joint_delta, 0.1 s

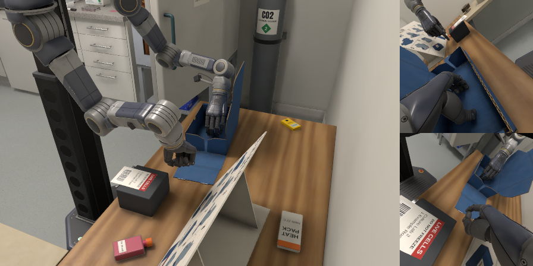R joints -2 36 20 74 12 -113 -102, 490 -231 888, 3 -24 -97, -3 97 -24, 0, tips 32 79 94, 29 110 121, 5 39 65, -9 37 59, -22 36 58. L joints 48 35 -67 74 67 -77 -74, 463 145 817, 1 0 -100, -12 99 0, 52, tips 15 -13 124, 21 -80 126, 4 -81 125, -13 -81 121, -28 -84 110. Torso joints 641. Base. Camera 841 -853 1507, -33 76 -56, 92 39 -1

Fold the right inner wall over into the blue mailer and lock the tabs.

R501489497461501547490500t501498500i500500500m500500499r500500500l500500498 L495493497477497515484502t499498500i499494500m499498501r500500500 T499 B500500500
